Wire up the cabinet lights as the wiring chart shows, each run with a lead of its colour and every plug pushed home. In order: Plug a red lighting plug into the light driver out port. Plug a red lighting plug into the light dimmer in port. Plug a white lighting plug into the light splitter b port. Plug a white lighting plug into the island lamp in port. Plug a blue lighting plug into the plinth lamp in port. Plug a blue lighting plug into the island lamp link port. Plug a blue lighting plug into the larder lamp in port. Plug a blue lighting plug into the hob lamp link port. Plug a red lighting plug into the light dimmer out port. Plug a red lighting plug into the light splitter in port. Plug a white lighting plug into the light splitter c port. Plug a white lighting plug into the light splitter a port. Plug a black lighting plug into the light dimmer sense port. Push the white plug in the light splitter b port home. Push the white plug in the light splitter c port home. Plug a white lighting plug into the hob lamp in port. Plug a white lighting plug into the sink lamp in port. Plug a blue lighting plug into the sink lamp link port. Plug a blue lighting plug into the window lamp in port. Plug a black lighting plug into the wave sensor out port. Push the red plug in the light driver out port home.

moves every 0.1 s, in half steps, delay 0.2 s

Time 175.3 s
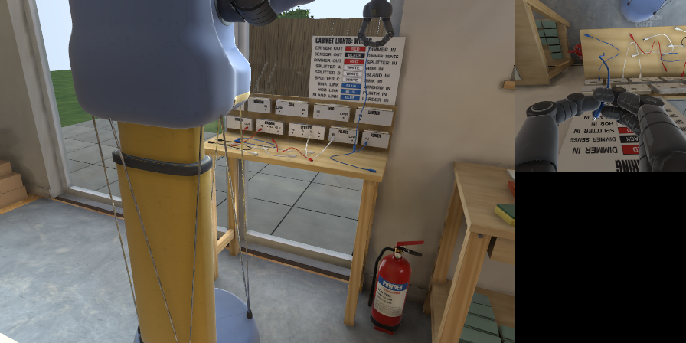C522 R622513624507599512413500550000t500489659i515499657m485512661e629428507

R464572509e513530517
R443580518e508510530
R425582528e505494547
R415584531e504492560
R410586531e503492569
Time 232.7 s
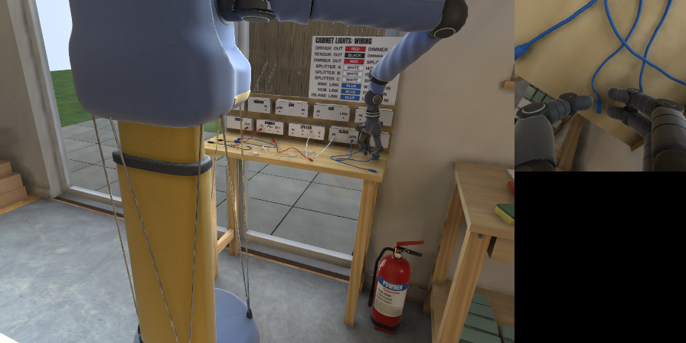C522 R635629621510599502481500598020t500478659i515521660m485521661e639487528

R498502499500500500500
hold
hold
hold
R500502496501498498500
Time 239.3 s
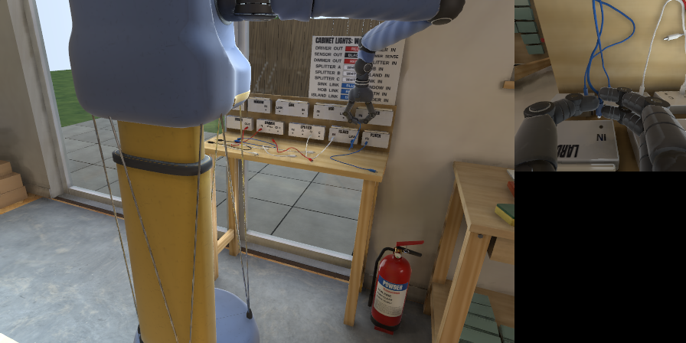C522 R624596647507599514412499548001t500487658i515507660m485513660e640478535

R500500504
R498500503
hold
hold
hold
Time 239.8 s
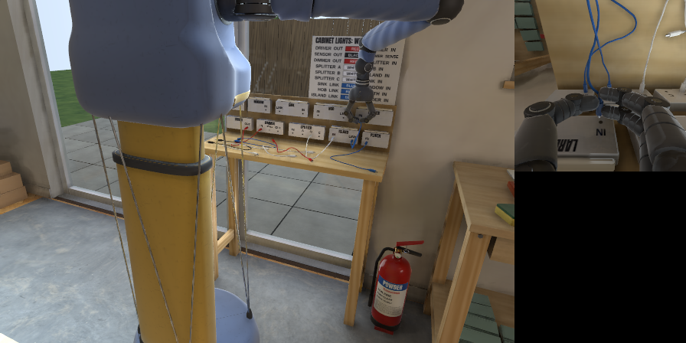C522 R624596648508599514412500548001t500487658i515507661m485513660e640478536

hold
R497498501500498500500t500511494i500490494m500490495
R498498503499492502500
R498498503496490502500i500489494
R500498504496490502500t500511493m500489494
R500498507497492501500
R500498507
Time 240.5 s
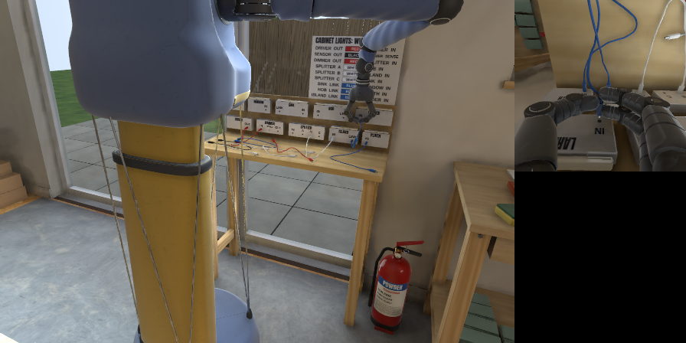C522 R624596649505599513410500543001t500487658i515507661m485513660e639477538

R500498507
R501498505
R500500507
R500500507
R502500508t500512493i500489493m500489494
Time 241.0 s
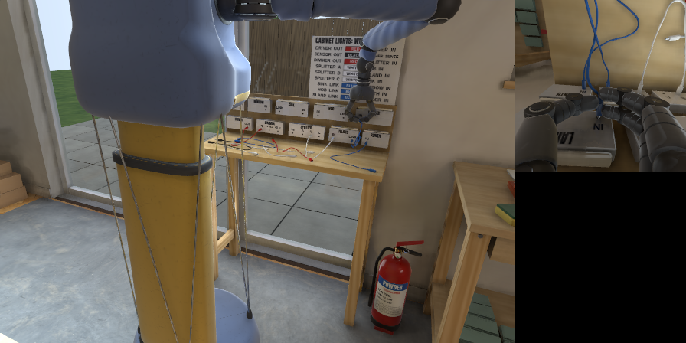C522 R625596651505599512409500541001t500487658i515507661m485512660e639477540

R501500510t500514491i500487492m500488493
R502500513t500516490i500486491m500486492
R504500514e500492516
R505500515e500490516
R504498514i500486491e499498513
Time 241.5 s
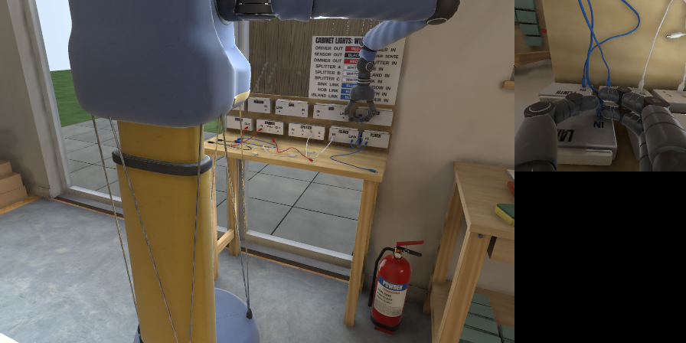C522 R626596653505599512409500541000t500487658i515507661m485512660e639477542

R498500499e501500498
R498498499e501502498
hold
hold
hold
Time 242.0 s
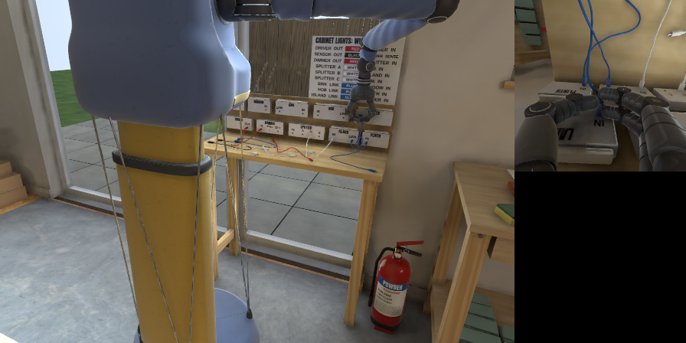C522 R626596653505599512409500540000t500487658i515506661m485512660e639477542

hold
R498500499
hold
hold
hold
hold
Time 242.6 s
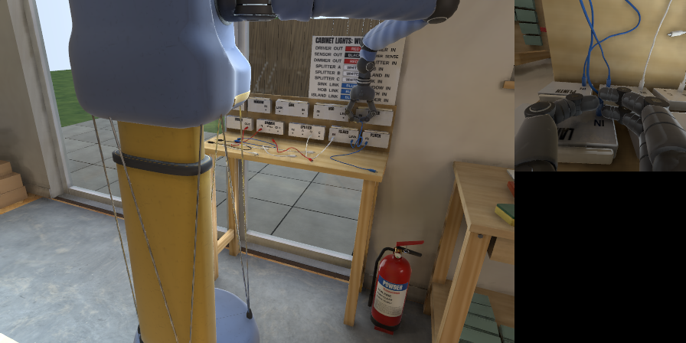C522 R626596653505599512409500540000t500487658i515506661m485513660e639477542

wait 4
Rt500515490i500487491
R497498498t500507494i500496495m500493495
Rt500496499i500508498m500503498
Rt500491501i500512499m500508499
Rt500490502i500514500m500509500
Rt500492501i500510501m500507501
Rt500498500i500504501m500503501
hold
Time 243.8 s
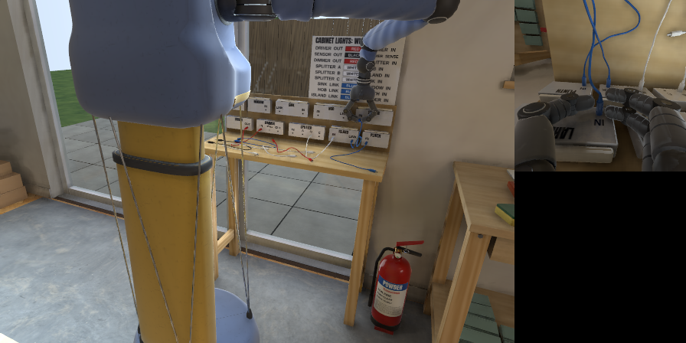C522 R626596653505599512409500541022t500477659i515521660m485521660e639477542

Rm500499500
Rm500499500
R496494495
R493480489
R490474482500504500500
R490478473500512500500
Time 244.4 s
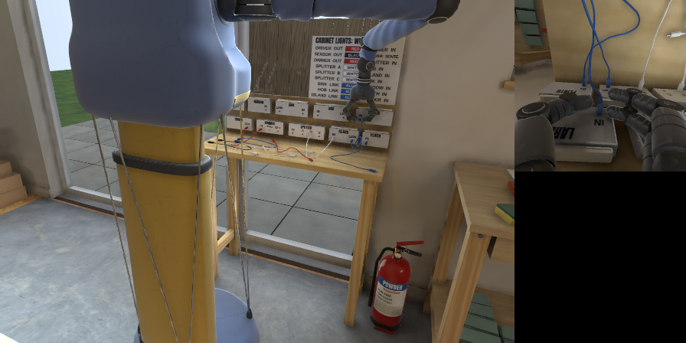C522 R626594652505599512409500541020t500478659i515521660m485520660e639476540

R488490461500524500500
R486504450498538499500
R484516440497548501500
R483526430497558501500
R484532421499562502500e499508458
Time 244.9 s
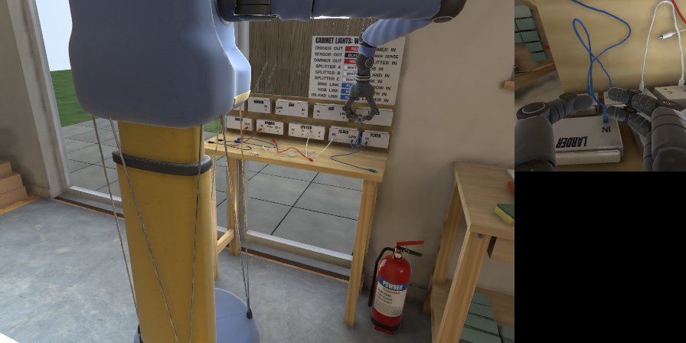C522 R623593639508599509426500567020t500478659i515521660m485520660e640477532

R486536422500564500500
R490538427500564500500
R494544427497564501500
R498548429497564501500
R501550431499564502500
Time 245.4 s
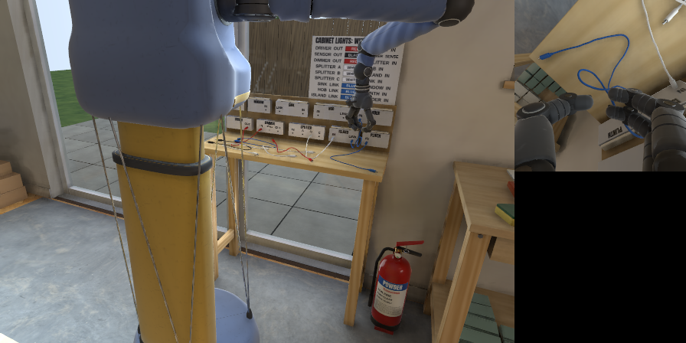C522 R621603621511599504471500596020t500478659i515521660m485520660e640480521

R499550430500564500500e497508466
R498548429500564500500
R495546430500564500500
R495546430499562502500
R495542434499558502500
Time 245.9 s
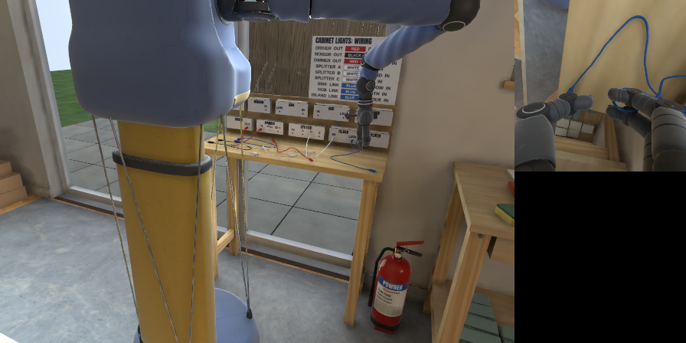C522 R621616602511599497530500595020t500478659i515521660m485520660e639483512

R496540447500550500500
R499538462500540500500
R502534480500530500500
R503528490500520500500
R501518494500512500500
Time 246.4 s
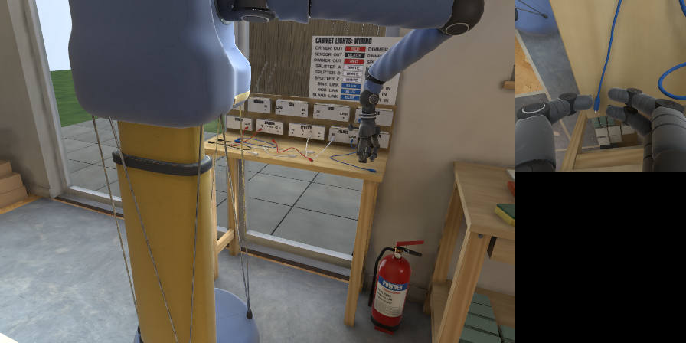C522 R621627590508599493567500574020t500478659i515521660m485520660e638486507

R498510496
hold
R498500499
hold
hold
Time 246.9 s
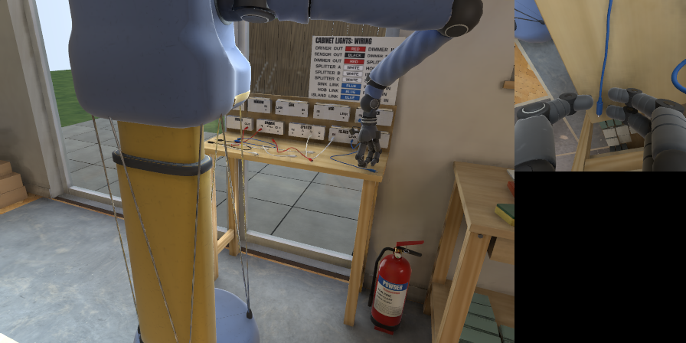C522 R621630589507599492571501571020t500478659i515521660m485520660e638487507

hold
hold
R497500501
hold
R497500501
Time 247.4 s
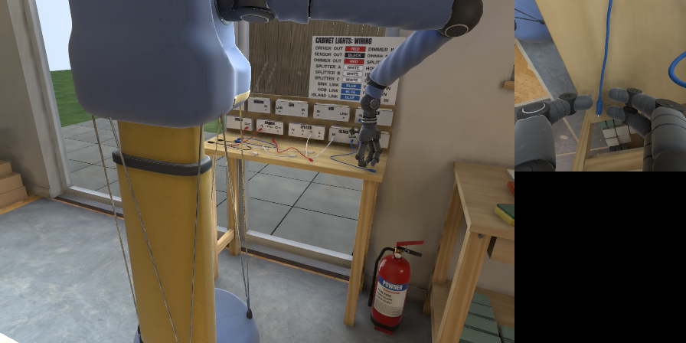C522 R621630589507599492571501571020t500478659i515521660m485520660e638487507

hold
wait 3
R499502497
R503506495501502498500
R504508493
R502508492
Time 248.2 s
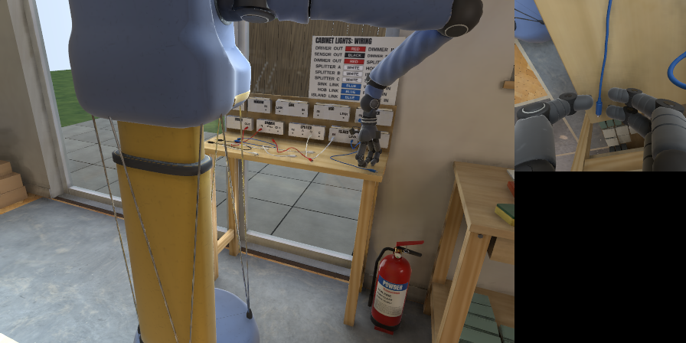C522 R622630589507599492571500570020t500478659i515521660m485520660e638487507

R502508492
R504508493
R504508493
R503508495
R500506496
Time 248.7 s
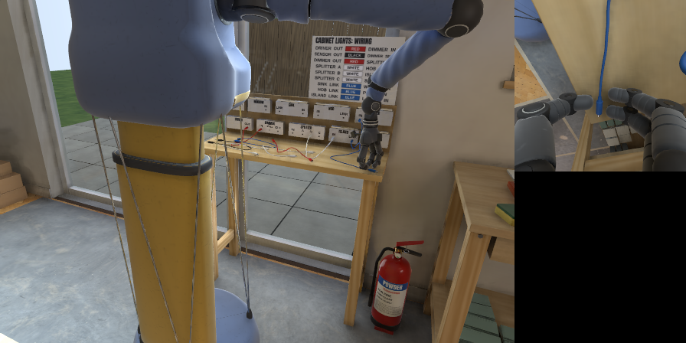C522 R623632587508599492571500570020t500478659i515521660m485520660e638487506

R499504497
R500504496
R500504496
R500504496
R500506496
